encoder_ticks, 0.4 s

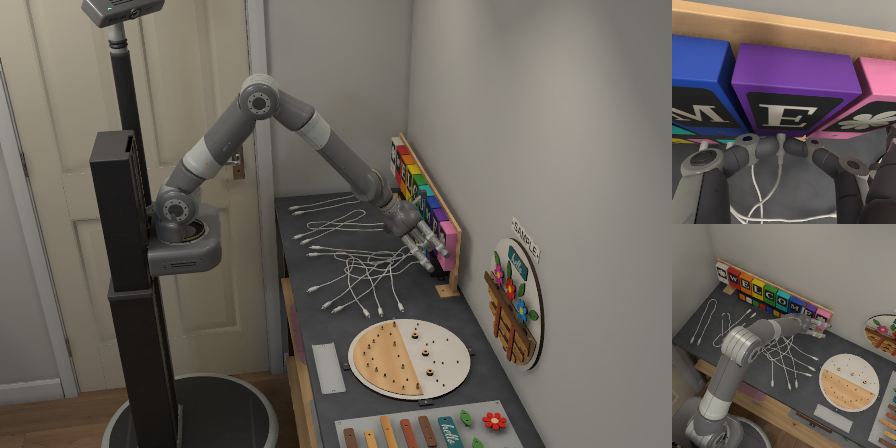R joints 6 33 -1 105 27 0 57, 779 -85 979, 67 -8 -74, -3 -100 9, 4, tips 0 -18 159, 30 126 155, 0 9 161, -30 124 158. Torso joints 764. Base. Camera 216 -1890 2144, 13 85 -50, 99 -16 -1
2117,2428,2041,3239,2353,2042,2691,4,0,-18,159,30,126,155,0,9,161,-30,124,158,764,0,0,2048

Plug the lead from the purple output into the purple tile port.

2073,2385,1986,3268,2347,2095,2688,22,0,-25,159,30,126,156,0,21,160,-30,124,158,764,0,0,2048
